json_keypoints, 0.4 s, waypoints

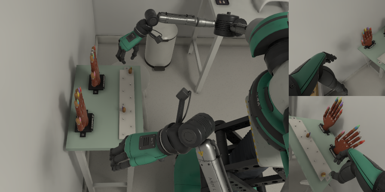R 550 -357 116, 4 -2 -100, 85 53 2, 29, tips 15 25 124, 24 69 126, 7 69 126, -10 40 66, -22 39 59. L 477 218 375, 0 0 -100, -100 0 0, 96, tips 15 12 123, 21 -106 124, 4 -106 125, -13 -107 122, -28 -104 102. Base. Camera 494 484 1023, -3 -58 -82, -100 -5 7
{"right": {"points": [545.0, -354.6, 235.8, 528.6, -370.4, 115.4, 570.6, -344.2, 116.4], "thumb": [15.2, 24.8, 124.1], "index": [23.5, 69.2, 125.7], "middle": [6.7, 69.4, 125.6], "ring": [-10.0, 40.3, 65.6], "little": [-21.9, 39.4, 58.8]}, "left": {"points": [477.0, 218.2, 495.0, 419.1, 217.9, 374.9, 535.1, 217.9, 375.0], "thumb": [15.1, 12.0, 123.1], "index": [21.1, -105.7, 124.2], "middle": [4.0, -106.2, 125.3], "ring": [-12.5, -106.9, 121.5], "little": [-28.1, -104.4, 102.2]}, "base": [0.0, 0.0, 0.000]}

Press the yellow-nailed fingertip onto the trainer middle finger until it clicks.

{"right": {"points": [532.6, -363.2, 181.7, 515.0, -379.2, 61.5, 557.6, -353.4, 62.1], "thumb": [15.3, 24.5, 124.1], "index": [23.6, 69.2, 125.7], "ring": [-10.0, 40.3, 65.1], "little": [-21.7, 39.4, 59.0]}, "left": {"points": [477.2, 218.4, 494.7, 419.3, 218.1, 374.7, 535.3, 218.1, 374.8]}, "base": [0.0, -0.1, 0.000]}
